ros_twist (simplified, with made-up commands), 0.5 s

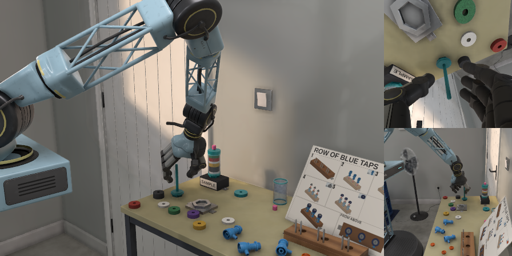R 677 143 836, 5 48 -87, -89 41 17, 52, tips 0 -38 176, 30 36 178, 0 36 178, -30 37 178. Camera -224 -1079 1387, 60 76 -25, 78 -62 -2

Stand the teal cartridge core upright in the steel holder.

twist: {linear: {x: -0.005, y: 0.004, z: 0.017}, angular: {x: 0.00, y: 0.00, z: 0.00}}
gripper: {position: 0.036}
thumb: {thumb_x: 0.000, thumb_y: 0.020, thumb_z: 0.000}
index: {index_x: 0.000, index_y: -0.018, index_z: 0.000}
middle: {middle_x: 0.000, middle_y: -0.018, middle_z: 0.000}
ring: {ring_x: 0.000, ring_y: -0.017, ring_z: 0.000}
